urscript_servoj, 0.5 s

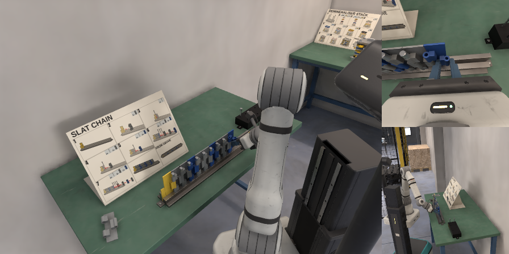R joints 123 11 135 85 43 -134, -48 -444 68, 38 -67 -64, -87 -49 0, 22. Torso joints 382. Base. Camera 298 369 782, -15 -80 -58, -97 23 -6
servoj([2.1492, 0.1960, 2.3549, 1.4792, 0.7587, -2.3345])
rq_move(204)
set_torso([0.382])
set_base([0.000, 0.000, 0.0000])

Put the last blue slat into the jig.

servoj([2.1496, 0.1967, 2.3547, 1.4800, 0.7595, -2.3353])
rq_move(170)
set_base([0.000, 0.000, 0.0004])
